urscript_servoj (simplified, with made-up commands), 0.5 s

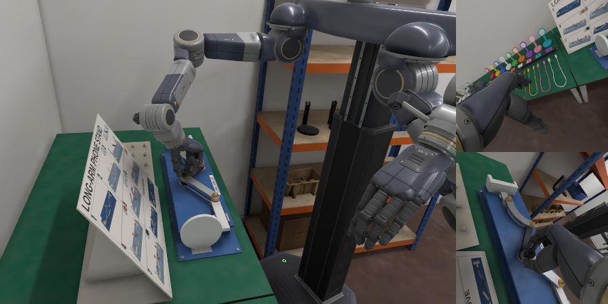R joints 16 85 -112 62 -71 103 20, 447 -154 97, 0 0 -100, -90 -43 0, 26, tips 16 26 125, 23 67 125, 7 67 126, -10 40 66, -21 39 60. L joints 91 49 -41 123 65 -110 -1, 337 399 279, 0 0 -100, -100 0 0, 96, tips 15 12 123, 21 -106 124, 4 -106 125, -13 -107 122, -28 -104 102. Torso joints 619. Base. Camera 781 628 613, -47 -75 -47, -87 50 6
right: servoj([0.2706, 1.4821, -1.9602, 1.0852, -1.2416, 1.7910, 0.3472])
right: rq_move(187)
right: set_thumb([0.016, 0.026, 0.125])
right: set_index([0.023, 0.067, 0.125])
right: set_middle([0.007, 0.067, 0.126])
right: set_ring([-0.010, 0.040, 0.066])
right: set_little([-0.021, 0.039, 0.060])
left: servoj([1.5825, 0.8574, -0.7094, 2.1482, 1.1325, -1.9186, -0.0114])
left: rq_move(0)
left: set_thumb([0.015, 0.012, 0.123])
left: set_index([0.021, -0.106, 0.124])
left: set_middle([0.004, -0.106, 0.125])
left: set_ring([-0.013, -0.107, 0.122])
left: set_little([-0.028, -0.104, 0.102])
set_torso([0.619])
set_base([0.000, 0.000, 0.0000])

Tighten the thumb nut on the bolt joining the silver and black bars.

right: servoj([0.2559, 1.4899, -1.9723, 1.1033, -1.2699, 1.7959, 0.2891])
right: rq_move(234)
right: set_thumb([0.015, 0.029, 0.124])
right: set_index([0.023, 0.062, 0.126])
right: set_middle([0.007, 0.061, 0.125])
right: set_ring([-0.010, 0.040, 0.065])
right: set_little([-0.022, 0.039, 0.060])
left: servoj([1.5822, 0.8574, -0.7096, 2.1471, 1.1324, -1.9181, -0.0119])
set_base([0.000, 0.000, 0.0002])
